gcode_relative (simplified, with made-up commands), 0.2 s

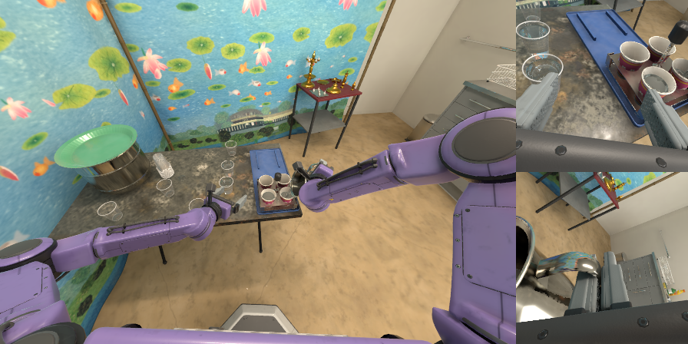R 617 -231 248, 90 -36 -23, 11 -34 93, 8. L 532 116 150, 83 -35 -43, -39 -92 0, 94. Base. Head 2 47. Camera 131 2 718, 68 2 -73, 3 -100 0

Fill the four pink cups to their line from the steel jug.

T1 G91 G1 X0.0 Y1.3 Z0.5 A-0.3 B0.0 C0.0 S0.0
